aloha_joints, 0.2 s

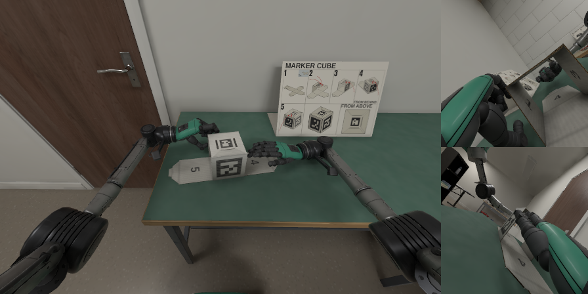R joints 50 28 -28 49 121 -97 -99, 524 -154 809, -11 72 -69, -10 68 73, 19, tips 56 104 74, 27 144 96, 4 131 119, -15 126 113, -36 115 93. L joints 50 16 -23 58 115 -71 -87, 606 25 866, 11 -78 -61, -10 61 -79, 27, tips 17 -18 106, 16 -76 107, 6 -44 75, -10 -40 67, -21 -39 60. Torso joints 206. Base. Head 0 34. Camera 163 0 1258, 72 0 -69, 0 -100 0
[0.867, 0.272, -0.406, 1.006, 2.002, -1.240, -1.523, 0.28, 0.017, -0.018, 0.106, 0.016, -0.076, 0.107, 0.006, -0.044, 0.075, -0.010, -0.040, 0.067, -0.021, -0.039, 0.060, 0.869, 0.492, -0.491, 0.863, 2.120, -1.695, -1.725, 0.19, 0.056, 0.104, 0.074, 0.027, 0.144, 0.096, 0.004, 0.131, 0.119, -0.015, 0.126, 0.113, -0.036, 0.115, 0.093, 0.206, 0.000, 0.000, 0.000, 0.001, 0.592]

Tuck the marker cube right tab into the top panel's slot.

[0.867, 0.272, -0.406, 1.006, 2.002, -1.240, -1.523, 0.28, 0.016, -0.018, 0.106, 0.016, -0.076, 0.107, 0.005, -0.044, 0.074, -0.010, -0.041, 0.066, -0.022, -0.039, 0.060, 0.871, 0.490, -0.492, 0.859, 2.120, -1.696, -1.727, 0.19, 0.056, 0.104, 0.074, 0.027, 0.143, 0.097, 0.004, 0.130, 0.119, -0.015, 0.127, 0.113, -0.036, 0.116, 0.093, 0.206, 0.000, 0.000, 0.000, 0.003, 0.592]
